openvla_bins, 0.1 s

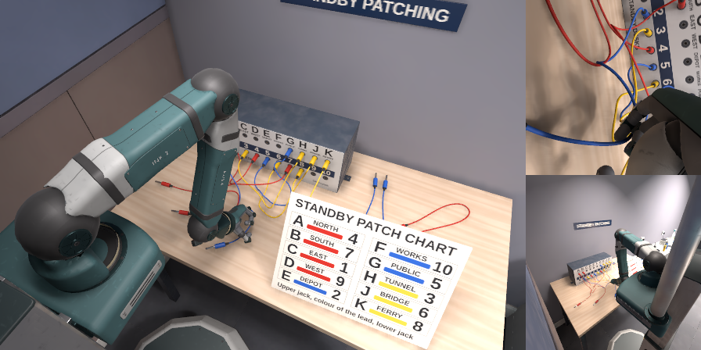R -30 168 1072, 57 58 58, 13 -77 63, 20, tips 17 22 106, 17 71 108, 7 44 75. Base. Camera 963, -5 -65 -76

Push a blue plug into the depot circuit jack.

128 128 128 128 128 128 53 128 128 128 128 128 128 128 128 127 128 128 128
